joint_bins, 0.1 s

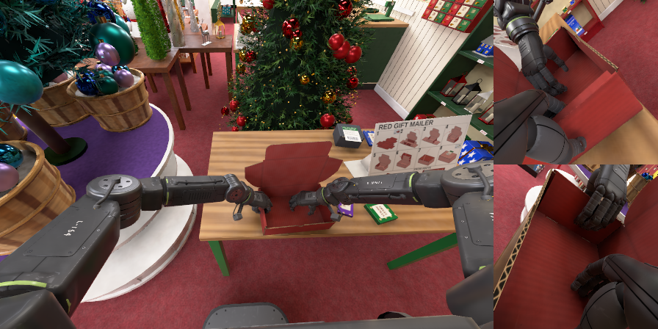R joints 78 48 -132 83 -20 18 83, 465 -234 14, 0 1 -100, 37 93 1, 52, tips 12 4 104, 18 69 105, 4 69 105, -11 73 102, -23 74 92. L joints 65 15 -105 78 81 -29 -23, 457 -67 35, 3 1 -100, -11 99 0, 8, tips 13 -40 102, 17 -59 105, 3 -62 104, -10 -62 102, -23 -65 92. Torso joints 801. Base. Head -3 49. Camera 128 -1 689, 66 -3 -75, -5 -100 0

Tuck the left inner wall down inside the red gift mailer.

128 128 128 128 128 128 128 162 128 128 128 128 128 128 128 128 128 128 128 128 128 128 128 128 129 128 129 128 128 128 1 128 128 128 128 128 128 128 130 127 128 129 128 128 129 128 128 128 128 128 128 128
